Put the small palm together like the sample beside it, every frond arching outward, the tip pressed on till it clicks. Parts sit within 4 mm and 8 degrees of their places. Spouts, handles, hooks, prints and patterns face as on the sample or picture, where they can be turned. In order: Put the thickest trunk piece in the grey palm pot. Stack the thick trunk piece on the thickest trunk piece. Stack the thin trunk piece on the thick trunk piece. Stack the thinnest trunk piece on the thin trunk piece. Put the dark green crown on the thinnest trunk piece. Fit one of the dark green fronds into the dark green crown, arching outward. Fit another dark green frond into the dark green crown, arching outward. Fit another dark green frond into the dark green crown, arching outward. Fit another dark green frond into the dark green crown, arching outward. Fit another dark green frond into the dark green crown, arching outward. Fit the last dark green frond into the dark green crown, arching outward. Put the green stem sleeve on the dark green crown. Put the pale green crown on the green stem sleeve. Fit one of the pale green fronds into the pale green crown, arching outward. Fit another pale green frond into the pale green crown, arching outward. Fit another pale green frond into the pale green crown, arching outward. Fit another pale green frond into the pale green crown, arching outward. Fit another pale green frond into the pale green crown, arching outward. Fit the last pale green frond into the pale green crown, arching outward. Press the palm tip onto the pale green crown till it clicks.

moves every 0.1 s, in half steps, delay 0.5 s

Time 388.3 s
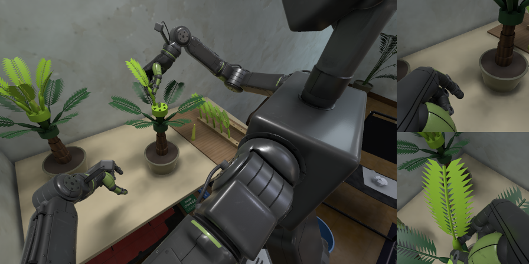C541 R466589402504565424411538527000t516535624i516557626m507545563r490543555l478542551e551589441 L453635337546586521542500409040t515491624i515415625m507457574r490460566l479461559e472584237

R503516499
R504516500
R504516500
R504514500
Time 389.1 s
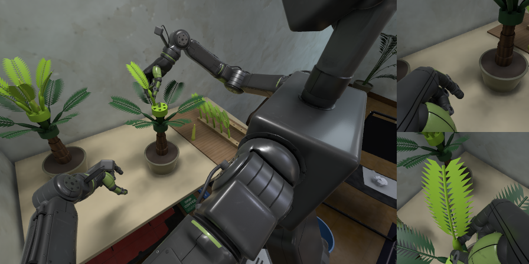C541 R466592402505564423411538526000t516535624i516557625m507545563r490543555l478542551e552591440 L453635338546586521541500409040t515491624i515415625m507457574r490460566l479461559e472584238

R507496503502510501500
R507496503502508501500
hold
R504496500
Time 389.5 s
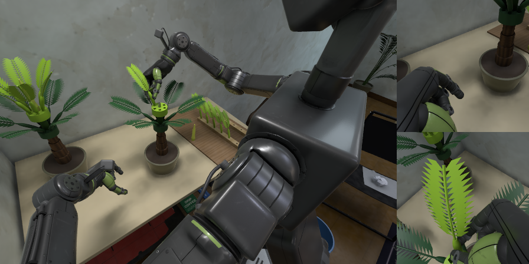C541 R466593402505564423411538526000t516535624i516557625m507545563r490543555l478542551e552592440 L453635338546586521541500409040t515491624i515415625m507457574r490460566l479461559e472584238

hold
hold
hold
R503506499
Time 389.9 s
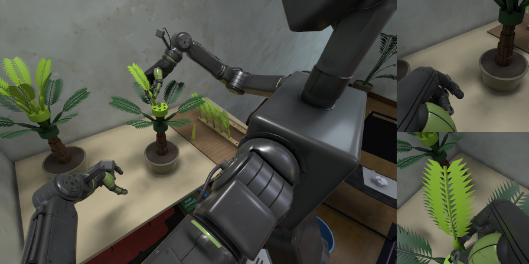C541 R467593403501565424413538531000t515536624i516557625m507545563r490543555l478542551e554592441 L453635338546586521541500409040t515491624i515415625m507457574r490460566l479461559e472584238

R503512499499502497500
R504512500
R504512500
R504514500
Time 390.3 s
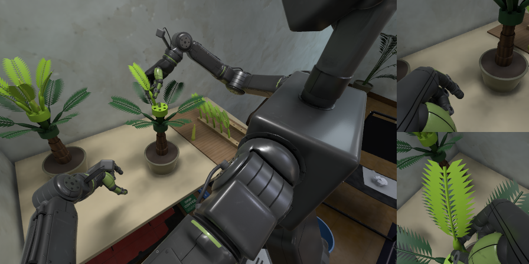C541 R467593402501565424413538531000t515536624i516557625m507545563r490543555l478542551e554592441 L453635338546586521541500409040t515491624i515415625m507457574r490460566l479461559e472584238

R505512498
R505508498t498518493i503483493
R505502498
hold
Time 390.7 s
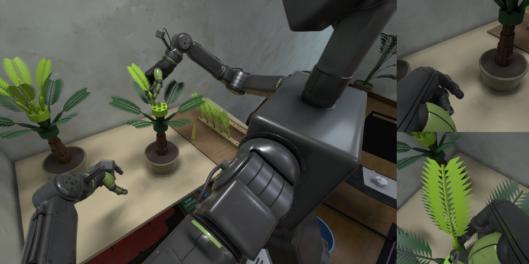C541 R467593402500564423413538532000t516535624i516556625m507545563r490543555l478542551e554593441 L453635337546586521541500409040t515491624i515415625m507457574r490460566l479461559e472584238

R505504498502498501500
hold
hold
R504502500
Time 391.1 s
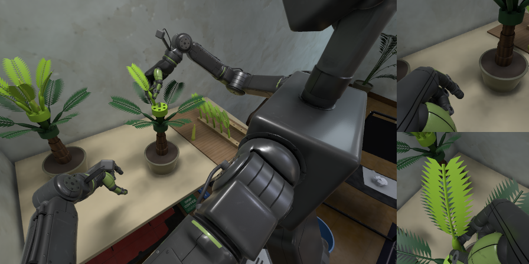C541 R466594403500564423413538532000t517535624i516556625m507545563r490543555l478542551e554593441 L453635337546586521542500409040t515491624i515415625m507457574r490460566l479461559e472584238

R504498500
hold
hold
Rt500514496i502487495
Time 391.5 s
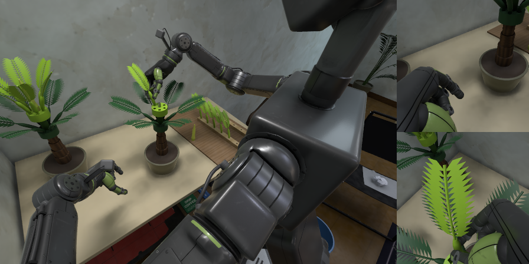C541 R466593402500565424413538532000t515535624i516556625m507545563r490543555l478542551e554593441 L453635338546586521541500409040t515491624i515415625m507457574r490460566l479461559e472584238

Rt500505499i501495499
Rt500499500i500501500
Rt500497500i500503500
Rt499495500i499505500
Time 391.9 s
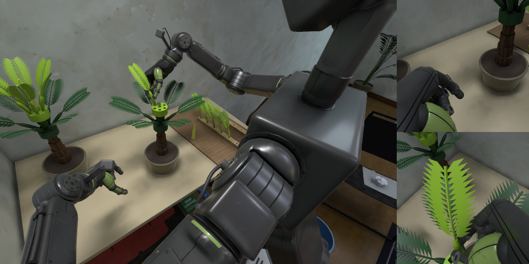C541 R467593402501565424413538532000t515535624i516556625m507545563r490543555l478542551e554592441 L453635338546586521541500409040t515491624i515415625m507457574r490460566l479461559e472584238

Rt500492500i499509500m500499505r500498504l500498504
Rt500495500m500499504r500499503l500499503
R504496502i499504500m500499508r500498507l501498506
Ri500501500r500499504l501499503
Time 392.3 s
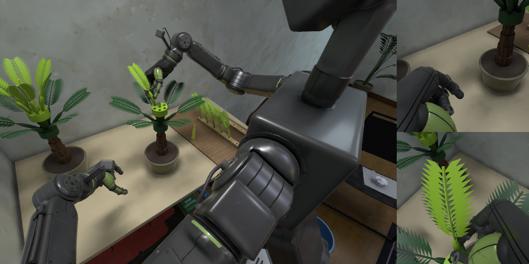C541 R467593402501565424413538531002t515534624i516558626m507545563r490543555l478542551e554592441 L453635338546586521541500409040t515491624i515415625m507457574r490460566l479461559e472584238

Rl500500502
Rm499500502r500500502l500500502
Rm499500502r500500502
R504496502m500500502
